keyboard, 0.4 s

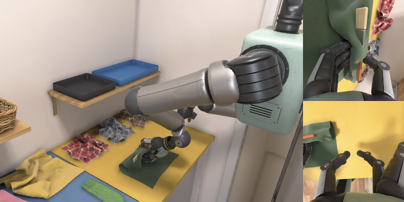R 179 645 1148, -29 94 19, 55 0 84, 16, tips 0 -18 145, 23 103 129, 0 16 146, -23 103 129. L 18 714 1003, -66 64 40, -55 -77 32, 16, tips 0 23 144, 23 -11 146, 0 -10 147, -23 -8 146. Base. Camera 1549, 3 41 91, 100 -8 0

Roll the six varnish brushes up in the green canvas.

L> x16 index 0 1 0 middle 0 2 -1 ring 0 2 0
